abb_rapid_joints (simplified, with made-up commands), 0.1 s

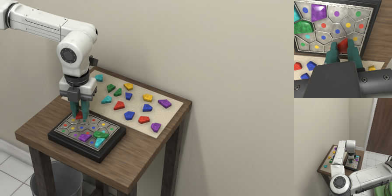R joints -20 91 96 122 -87 -84 84, 597 -223 72, 0 -1 -100, 11 99 0, 21. Torso joints 392. Base. Camera -245 -476 836, 78 5 -63, 10 -99 4
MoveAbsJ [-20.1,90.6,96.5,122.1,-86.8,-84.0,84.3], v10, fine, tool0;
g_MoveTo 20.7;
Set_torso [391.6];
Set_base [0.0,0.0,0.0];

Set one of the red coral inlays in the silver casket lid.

MoveAbsJ [-25.3,90.6,97.2,128.1,-85.8,-83.7,95.3], v300, fine, tool0;
g_MoveTo 13.8;
